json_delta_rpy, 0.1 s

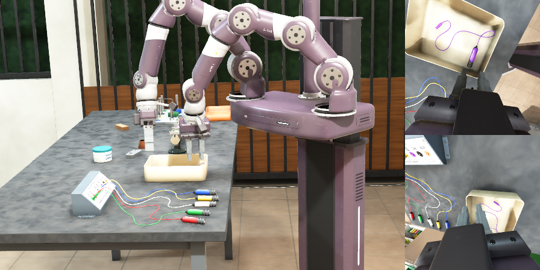R 373 -324 109, 15 21 -96, -53 -80 -26, 19. L 280 -199 87, -12 -17 -98, -83 55 1, 28. Base. Camera 1575 1439 644, -61 -76 -23, -77 64 -4

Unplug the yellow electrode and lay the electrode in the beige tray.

{"right": {"position": {"x": 18.2, "y": 8.6, "z": 4.2}, "rotation": {"roll": -1.3, "pitch": 0.1, "yaw": -1.2}}, "left": {"position": {"x": 7.3, "y": 11.6, "z": 1.4}, "rotation": {"roll": 0.4, "pitch": 0.0, "yaw": 3.8}}}
